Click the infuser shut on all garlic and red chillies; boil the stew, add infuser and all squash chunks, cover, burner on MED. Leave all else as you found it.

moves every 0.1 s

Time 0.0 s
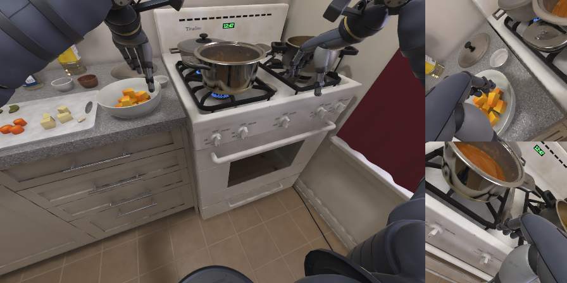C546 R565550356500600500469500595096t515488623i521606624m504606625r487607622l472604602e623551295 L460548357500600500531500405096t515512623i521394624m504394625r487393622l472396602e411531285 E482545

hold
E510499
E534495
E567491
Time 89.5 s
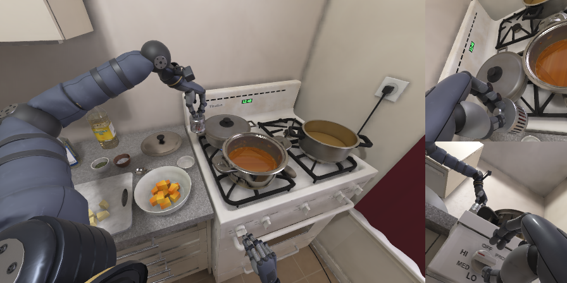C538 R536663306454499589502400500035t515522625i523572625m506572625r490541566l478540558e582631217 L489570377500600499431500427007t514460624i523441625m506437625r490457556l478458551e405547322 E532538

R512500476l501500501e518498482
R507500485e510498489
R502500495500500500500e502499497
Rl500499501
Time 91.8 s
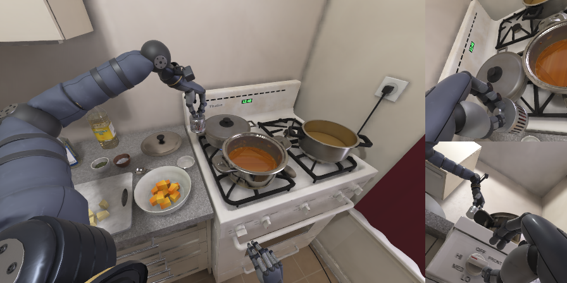C538 R537663302454499589502400500035t515522625i523572625m506572625r490540566l479539560e585631214 L489570377500600500431500427007t514460624i523440625m506437626r490457556l478458551e405547322 E532538

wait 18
Lt503482493m500511496
hold
hold
hold
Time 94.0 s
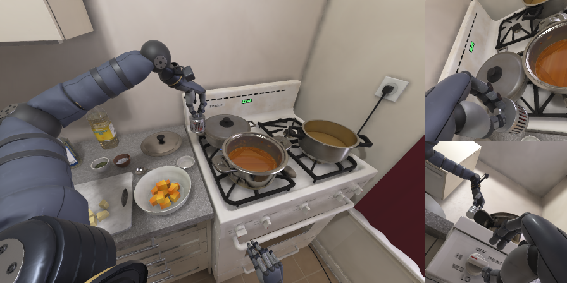C538 R537663302454499589502400500035t515522625i523572625m506572625r490540566l479539560e585631214 L489570377500600500431500427007t515460624i523440625m506437626r490457556l478458551e405547322 E532538

hold
hold
hold
hold
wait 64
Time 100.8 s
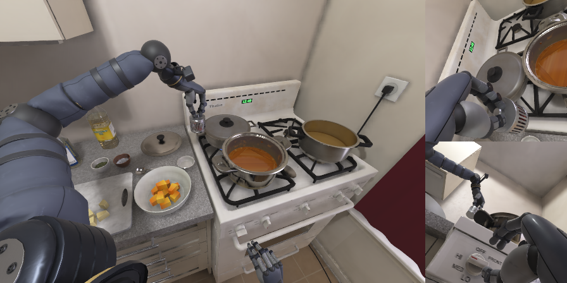C538 R537663302454499589502400500035t515522625i523572625m506572625r490540566l479539560e585631214 L489570377500600500431500427007t515460624i523440625m506437626r490457556l478458551e405547322 E532538

hold
hold
Lt502481492i499508497m500511495
hold
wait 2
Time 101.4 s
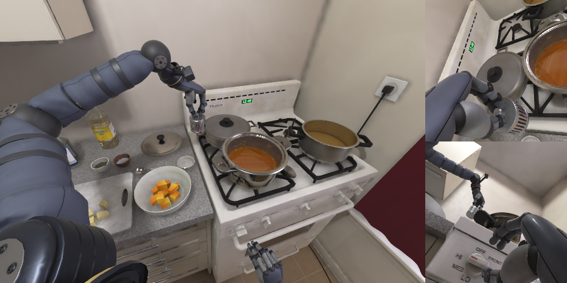C538 R537663302454499589502400500035t515522625i523572625m506572625r490540566l479539560e585631214 L489570377500600500431500427007t515460624i524441625m507437626r490457556l478458551e405547322 E532538

hold
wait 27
Lt503481492i498507498
hold
hold
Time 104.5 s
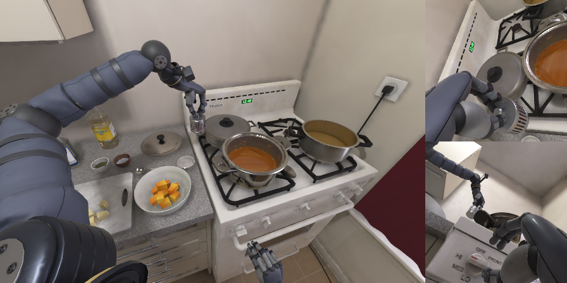C538 R537663302454499589502400500035t515522625i523572625m506572625r490540566l479539560e585631214 L489570377500600500431500427007t515460624i524440625m507437626r490457556l478458551e405547322 E532538

hold
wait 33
Lt501482493i498509497
hold
hold
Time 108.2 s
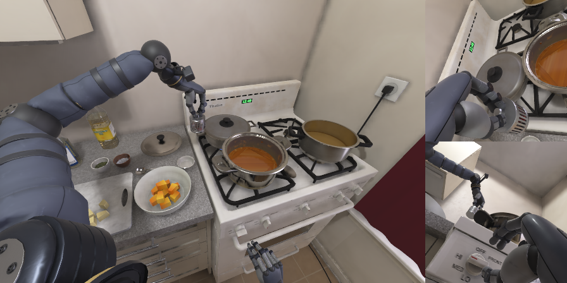C538 R537663302454499589502400500035t515522625i523572625m506572625r490540566l479539560e585631214 L489570377500600500431500427007t515460624i524440625m507437626r490457556l478458551e405547322 E532538

hold
hold
hold
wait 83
Lt503481493i498507498m499512495
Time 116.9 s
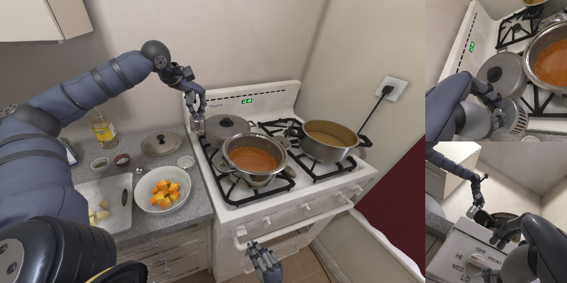C538 R537663302454499589502400500035t515522625i523572625m506572625r490540566l479539560e585631214 L489570377500600500431500427007t515460624i524440625m507437626r490457556l478458551e405547322 E532538

hold
hold
hold
Li499509497
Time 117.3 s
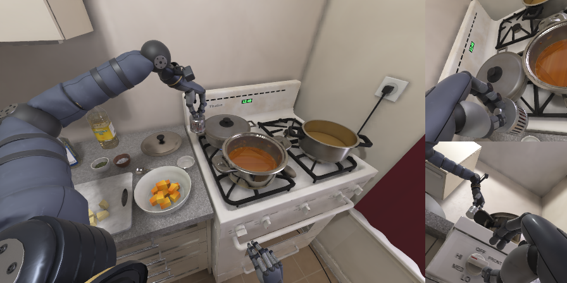C538 R537663302454499589502400500035t515522625i523572625m506572625r490540566l479539560e585631214 L489570377500600500431500427007t516460625i523440626m506437626r490457556l478458551e405547322 E532538

hold
hold
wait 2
Lt501482493
hold
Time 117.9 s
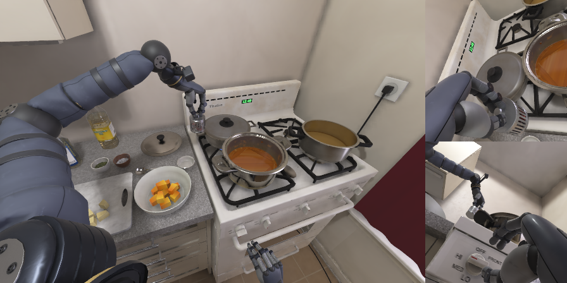C538 R537663302454499589502400500035t515522625i523572625m506572625r490540566l479539560e585631214 L489570377500600500431500427007t516460625i524440625m506438626r490457556l478458551e405547322 E532538

hold
hold
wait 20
Lt500482492m500511495
hold
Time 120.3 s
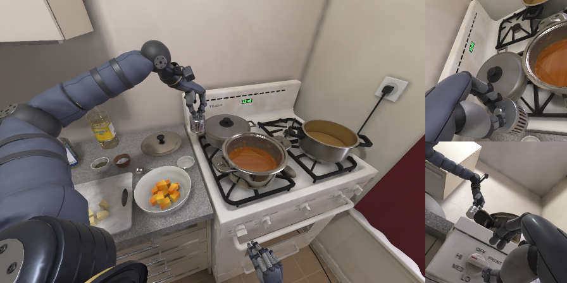C538 R537663302454499589502400500035t515522625i523572625m506572625r490540566l479539560e585631214 L489570377500600500431500427007t515461624i524441625m507438626r490457556l478458551e405547322 E532538

hold
hold
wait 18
Lt502481493
hold
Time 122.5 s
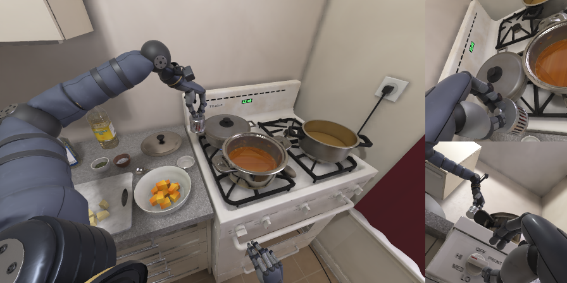C538 R537663302454499589502400500035t515522625i523572625m506572625r490540566l479539560e585631214 L489570377500600500431500427007t515461624i524441625m507438625r490457556l478458551e405547322 E532538

hold
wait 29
Lt503481493
hold
hold
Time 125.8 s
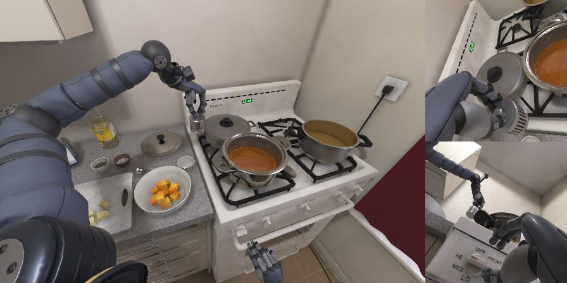C538 R537663302454499589502400500035t515522625i523572625m506572625r490540566l479539560e585631214 L489570377500600500431500427007t515461625i524441625m507438625r490457556l478458551e405547322 E532538

hold
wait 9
Lt502481492i497509496m499510495
hold
hold
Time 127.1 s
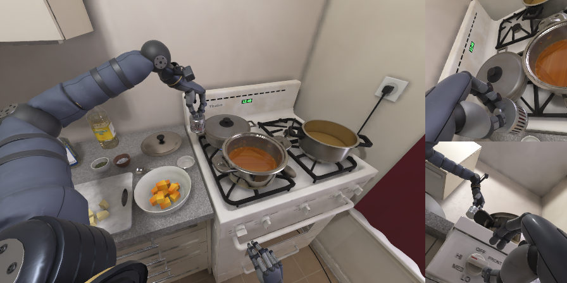C538 R537663302454499589502400500035t515522625i523572625m506572625r490540566l479539560e585631214 L489570377500600500431500427007t515460624i523440625m506438625r490457556l478458551e405547322 E532538

hold
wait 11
Lt502481492i499509497m500510496
hold
hold
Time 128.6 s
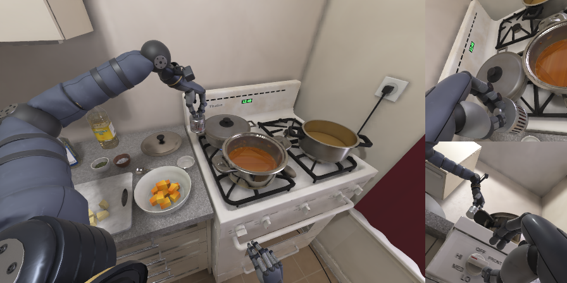C538 R537663302454499589502400500035t515522625i523572625m506572625r490540566l479539560e585631214 L489570377500600500431500427007t515460624i524441625m506437625r490457556l478458551e405547322 E532538

hold
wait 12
Lt501482493
hold
hold
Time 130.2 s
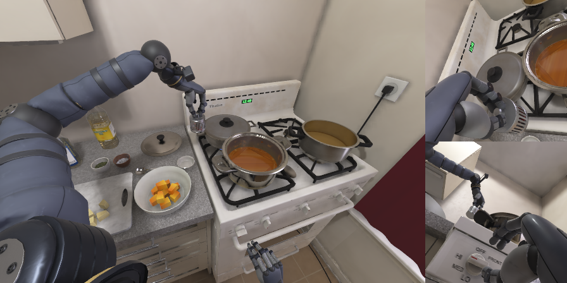C538 R537663302454499589502400500035t515522625i523572625m506572625r490540566l479539560e585631214 L489570377500600500431500427007t515460624i524441625m506437625r490457556l478458551e405547322 E532538

hold
hold
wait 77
Lt501481492m500510496
hold
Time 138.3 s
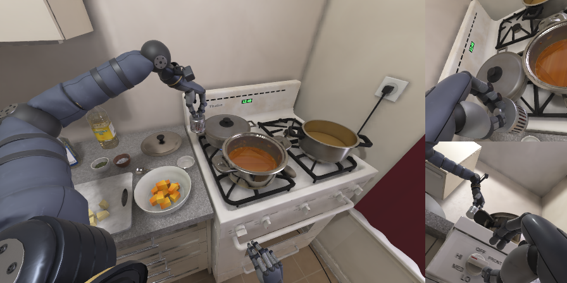C538 R537663302454499589502400500035t515522625i523572625m506572625r490540566l479539560e585631214 L489570377500600500431500427007t515460624i524441625m506437625r490457556l478458551e405547322 E532538

hold
hold
hold
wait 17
Lt503481492
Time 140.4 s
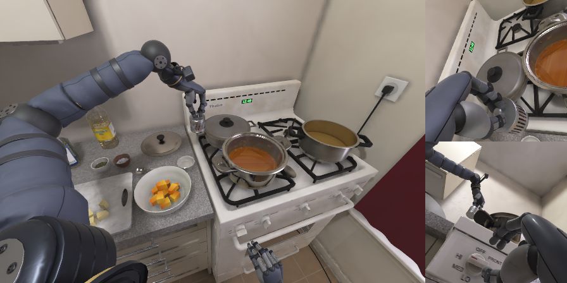C538 R537663302454499589502400500035t515522625i523572625m506572625r490540566l479539560e585631214 L489570377500600500431500427007t515460624i524441625m507437625r490457556l478458551e405547322 E532538

hold
hold
hold
hold
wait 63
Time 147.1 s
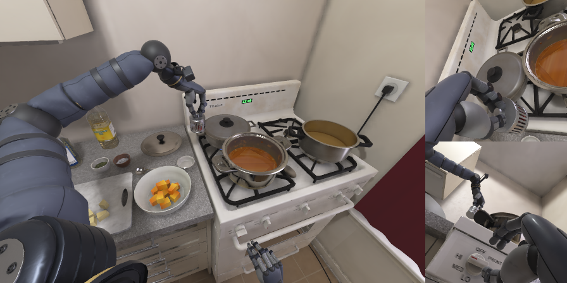C538 R537663302454499589502400500035t515522625i523572625m506572625r490540566l479539560e585631214 L489570377500600500431500427007t515460624i524441625m507437625r490457556l478458551e405547322 E532538

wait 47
Lt501481492
hold
hold
hold
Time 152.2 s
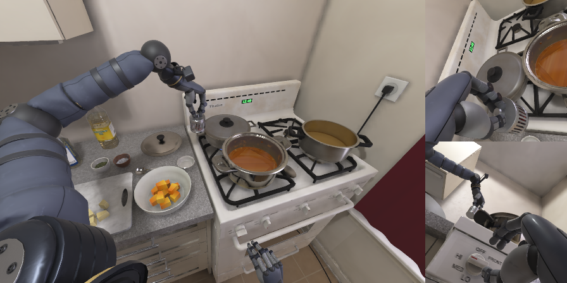C538 R537663302454499589502400500035t515522625i523572625m506572625r490540566l479539560e585631214 L489570377500600500431500427007t515460624i524441625m507437625r490457556l478458551e405547322 E532538

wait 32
Lt503481492
hold
hold
hold
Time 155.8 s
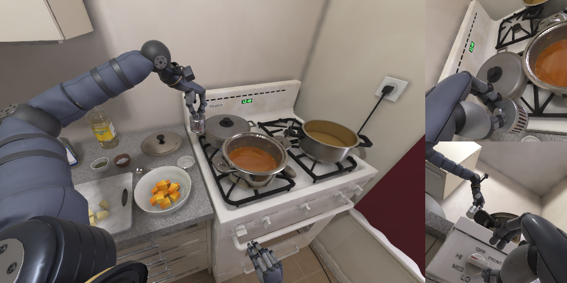C538 R537663302454499589502400500035t515522625i523572625m506572625r490540566l479539560e585631214 L489570377500600500431500427007t515460624i524441625m507437625r490457556l478458551e405547322 E532538

hold
hold
hold
hold
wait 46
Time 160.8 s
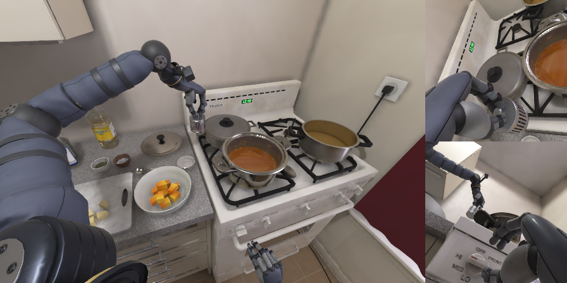C538 R537663302454499589502400500035t515522625i523572625m506572625r490540566l479539560e585631214 L489570377500600500431500427007t515460624i524441625m507437625r490457556l478458551e405547322 E532538

hold
hold
hold
hold
hold
hold
hold
hold
hold
hold
Lt501481492
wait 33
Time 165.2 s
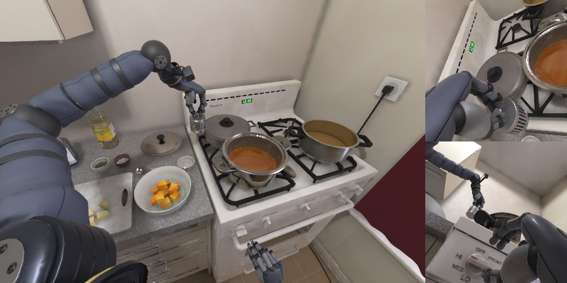C538 R537663302454499589502400500035t515522625i523572625m506572625r490540566l479539560e585631214 L489570377500600500431500427007t515460624i524441625m507437625r490457556l478458551e405547322 E532538

hold
hold
hold
Lt503481492
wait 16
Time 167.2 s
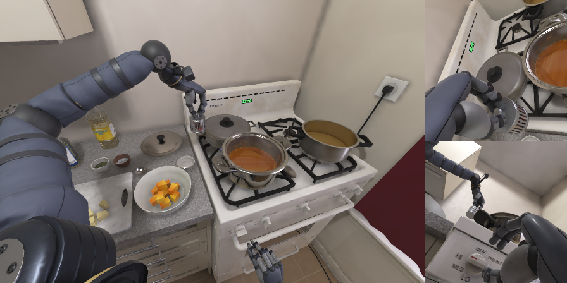C538 R537663302454499589502400500035t515522625i523572625m506572625r490540566l479539560e585631214 L489570377500600500431500427007t515460624i524441625m507437625r490457556l478458551e405547322 E532538

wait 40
Lt501481492
hold
hold
hold
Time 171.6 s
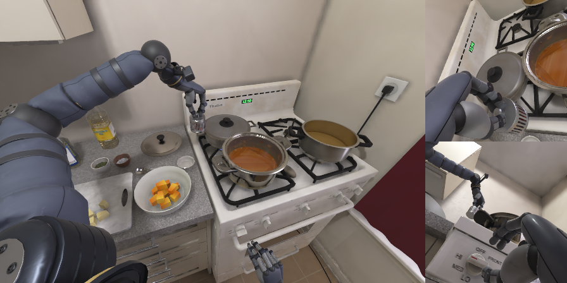C538 R537663302454499589502400500035t515522625i523572625m506572625r490540566l479539560e585631214 L489570377500600500431500427007t515460624i524441625m507437625r490457556l478458551e405547322 E532538

hold
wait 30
Lt503481492m499511495
hold
hold
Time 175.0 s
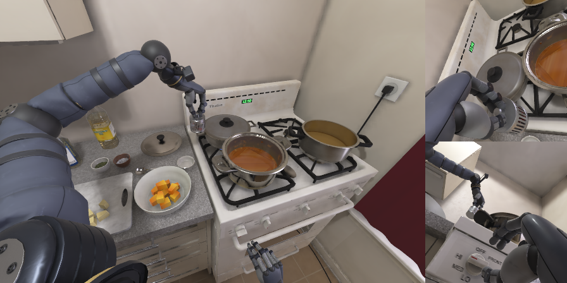C538 R537663302454499589502400500035t515522625i523572625m506572625r490540566l479539560e585631214 L489570377500600500431500427006t515460624i524441625m506437625r490457556l478458551e405547322 E532538

hold
hold
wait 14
Lt501481493
hold
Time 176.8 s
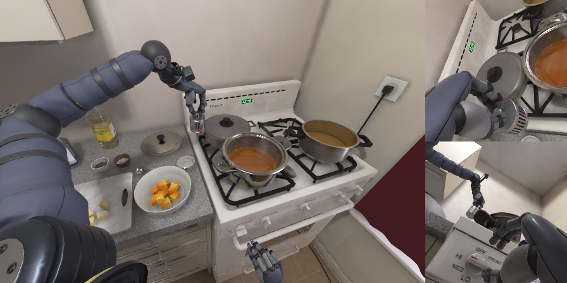C538 R537663302454499589502400500035t515522625i523572625m506572625r490540566l479539560e585631214 L489570377500600500431500427006t515460624i524441625m506437625r490457556l478458551e405547322 E532538

hold
hold
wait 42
Lt502480492m500510496
hold
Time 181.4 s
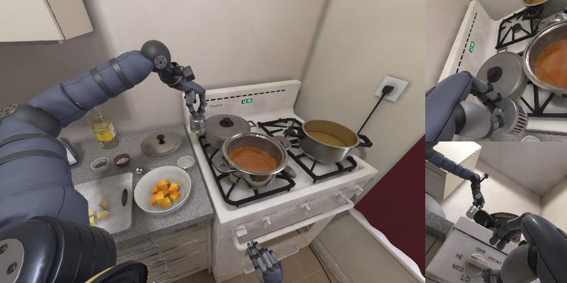C538 R537663302454499589502400500035t515522625i523572625m506572625r490540566l479539560e585631214 L489570377500600500431500427006t515460624i524441625m506437625r490457556l478458551e405547322 E532538

hold
hold
hold
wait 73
Lt503480491
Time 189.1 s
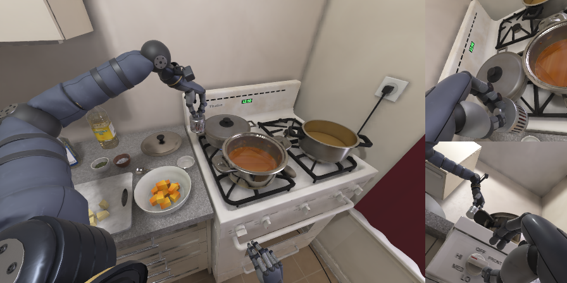C538 R537663302454499589502400500035t515522625i523572625m506572625r490540566l479539560e585631214 L489570377500600500431500427006t515460624i524441625m506437625r490457556l478458551e405547322 E532538

hold
hold
hold
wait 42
Lt501480492
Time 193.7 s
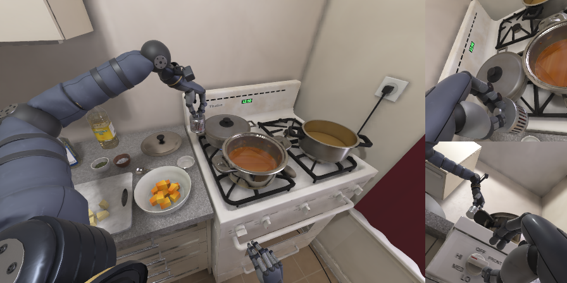C538 R537663302454499589502400500035t515522625i523572625m506572625r490540566l479539560e585631214 L489570377500600500431500427006t515460624i524441625m506437625r490457556l478458551e405547322 E532538

hold
hold
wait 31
Lt503480492
hold
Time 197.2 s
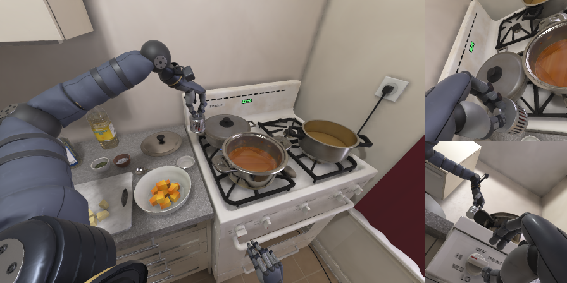C538 R537663302454499589502400500035t515522625i523572625m506572625r490540566l479539560e585631214 L489570377500600500431500427006t515460624i524441625m506437625r490457556l478458551e405547322 E532538

hold
hold
hold
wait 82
Lt501480492i497509497
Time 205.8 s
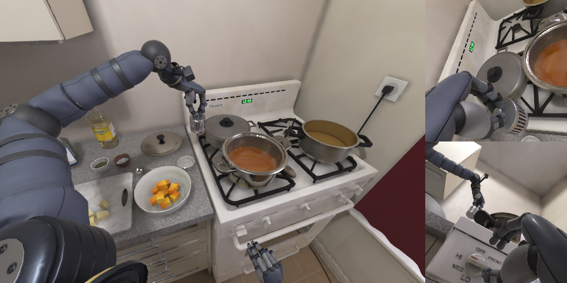C538 R537663302454499589502400500035t515522625i523572625m506572625r490540566l479539560e585631214 L489570377500600500431500427006t515460624i524441625m506437625r490457556l478458551e405547322 E532538

hold
hold
hold
hold
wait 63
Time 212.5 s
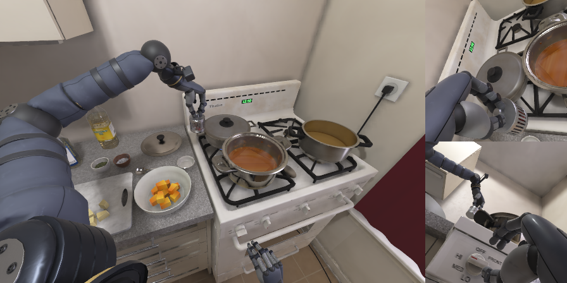C538 R537663302454499589502400500035t515522625i523572625m506572625r490540566l479539560e585631214 L489570377500600500431500427007t514460624i523441625m506437625r490457556l478458551e405547322 E532538

hold
hold
hold
hold
hold
hold
hold
hold
hold
hold
hold
hold
hold
hold
hold
hold
hold
hold
hold
hold
hold
Lt503480492i499509497
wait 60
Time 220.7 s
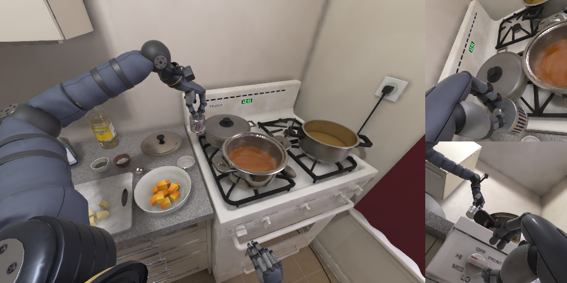C538 R537663302454499589502400500035t515522625i523572625m506572625r490540566l479539560e585631214 L489570377500600500431500427007t514460624i523441625m506437625r490457556l478458551e405547322 E532538

hold
hold
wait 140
Lt503481492i498510496
hold
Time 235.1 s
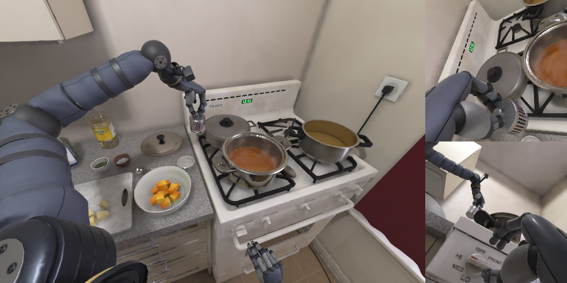C538 R537663302454499589502400500035t515522625i523572625m506572625r490540566l479539560e585631214 L489570377500600500431500427007t515460624i523441625m506437625r490457556l478458551e405547322 E532538

hold
hold
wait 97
Li498509497
hold
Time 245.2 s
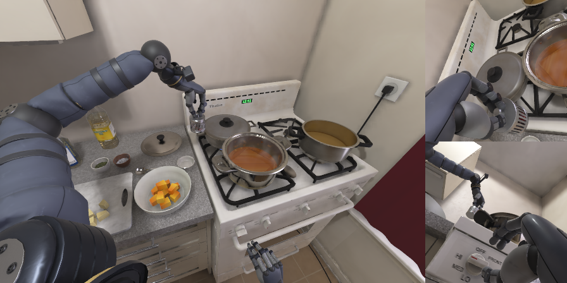C538 R537663302454499589502400500035t515522625i523572625m506572625r490540566l479539560e585631214 L489570377500600500431500427007t515460624i523441625m506437625r490457556l478458551e405547322 E532538

hold
hold
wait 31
Lt502481493
hold
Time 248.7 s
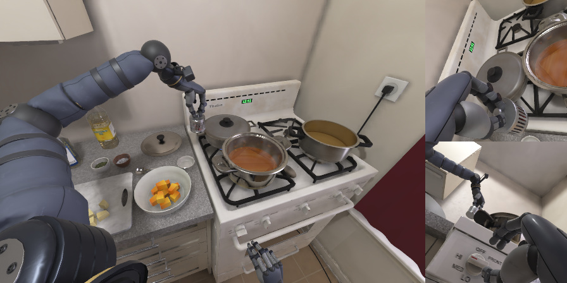C538 R537663302454499589502400500035t515522625i523572625m506572625r490540566l479539560e585631214 L489570377500600500431500427007t515460624i523441625m506437625r490457556l478458551e405547322 E532538

hold
hold
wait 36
Lt501481492
hold
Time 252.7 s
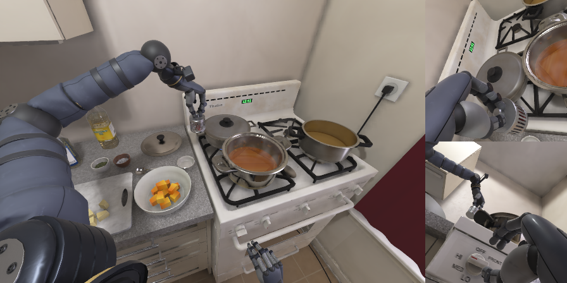C538 R537663302454499589502400500035t515522625i523572625m506572625r490540566l479539560e585631214 L489570377500600500431500427007t514460624i523441625m506437625r490457556l478458551e405547322 E532538

hold
hold
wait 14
Lt503480492
hold
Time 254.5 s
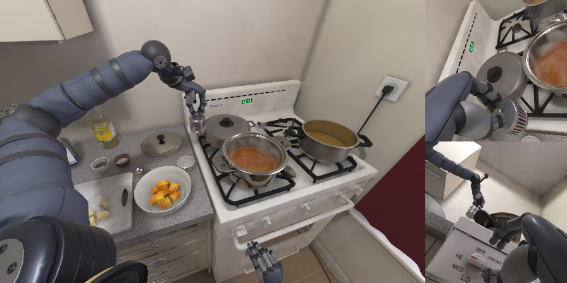C538 R537663302454499589502400500035t515522625i523572625m506572625r490540566l479539560e585631214 L489570377500600500431500427007t514460624i523441625m506437625r490457556l478458551e405547322 E532538

hold
hold
hold
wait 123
Lt504480492i499508497
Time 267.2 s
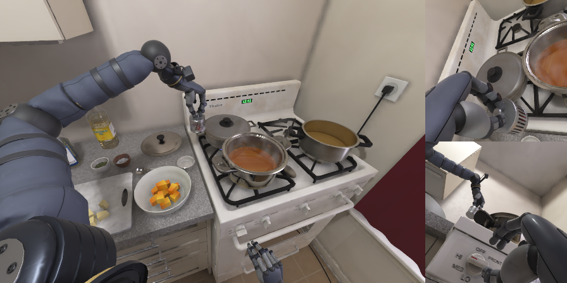C538 R537663302454499589502400500035t515522625i523572625m506572625r490540566l479539560e585631214 L489570377500600500431500427007t514460624i523441625m506437625r490457556l478458551e405547322 E532538

hold
hold
hold
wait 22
Lt502480492i498509497
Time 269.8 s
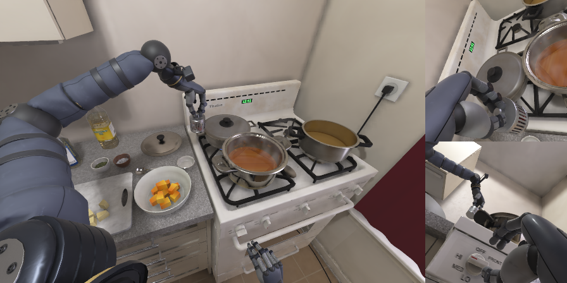C538 R537663302454499589502400500035t515522625i523572625m506572625r490540566l479539560e585631214 L489570377500600500431500427007t515460624i524441625m506437625r490457556l478458551e405547322 E532538

hold
hold
hold
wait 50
Lt501480491
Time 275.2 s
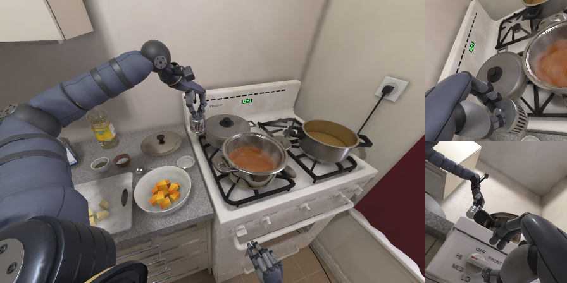C538 R537663302454499589502400500035t515522625i523572625m506572625r490540566l479539560e585631214 L489570377500600500431500427006t515460624i524441625m506437625r490457556l478458551e405547322 E532538

hold
hold
hold
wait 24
Lt503480492i498510497
